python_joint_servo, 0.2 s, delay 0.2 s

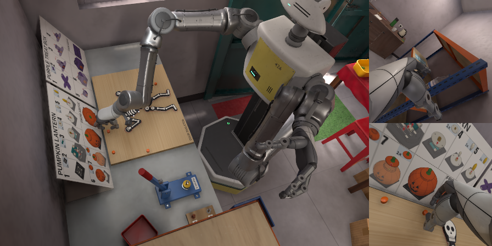R joints 91 40 -119 83 55 -51 113, 806 -211 51, 4 -2 -100, 90 -44 4, 12, tips 16 31 122, 18 71 123, 7 47 80, -11 43 72. L joints 63 20 11 136 -23 -116 92, 555 379 574, 99 -14 -3, -14 -99 8, 104, tips 9 10 133, 25 -112 135, 7 -113 135, -11 -113 131. Torso joints 690. Base. Camera 899 433 1108, -34 -40 -85, -85 51 11
right.servo_j([1.592, 0.702, -2.073, 1.444, 0.956, -0.899, 1.964])
right.gripper.move(0.012)
right.move_thumb(0.016, 0.031, 0.122)
right.move_index(0.018, 0.071, 0.123)
right.move_middle(0.007, 0.047, 0.080)
right.move_ring(-0.011, 0.043, 0.072)
left.servo_j([1.102, 0.343, 0.189, 2.373, -0.409, -2.025, 1.614])
left.gripper.move(0.104)
left.move_thumb(0.009, 0.010, 0.133)
left.move_index(0.025, -0.112, 0.135)
left.move_middle(0.007, -0.113, 0.135)
left.move_ring(-0.011, -0.113, 0.131)
torso.move(0.690)
base.move(0.000, 0.000, 0.000)

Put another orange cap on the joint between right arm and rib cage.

right.servo_j([1.579, 0.693, -2.072, 1.432, 0.952, -0.900, 1.972])
right.move_thumb(0.017, 0.031, 0.122)
right.move_ring(-0.011, 0.044, 0.071)
